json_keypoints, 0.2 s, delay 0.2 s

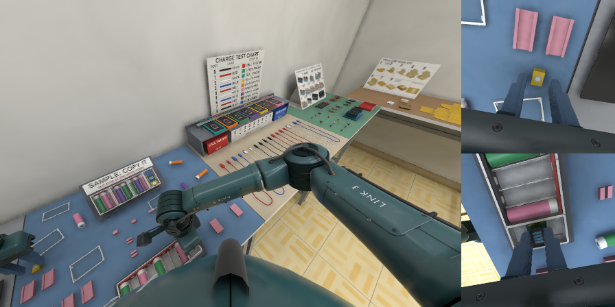R 288 128 47, 0 0 -100, 76 65 1, 17. L 233 577 32, 0 1 -100, -61 79 0, 30. Base. Head 0 41. Camera 113 0 565, 75 0 -66, 0 -100 0
{"right": {"points": [287.8, 127.3, 166.6, 274.2, 115.8, 46.5, 302.5, 139.8, 46.7]}, "left": {"points": [232.1, 576.2, 152.3, 217.4, 596.8, 32.4, 248.0, 556.8, 32.3]}, "base": [0.0, 0.0, 0.000], "head": [0.000, 0.721]}

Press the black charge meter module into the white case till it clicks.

{"right": {"points": [288.0, 127.3, 159.4, 276.1, 117.3, 39.3, 300.9, 138.3, 39.5]}, "left": {"points": [232.8, 575.4, 142.3, 218.2, 596.0, 22.3, 248.8, 556.0, 22.3]}, "head": [-0.002, 0.720]}
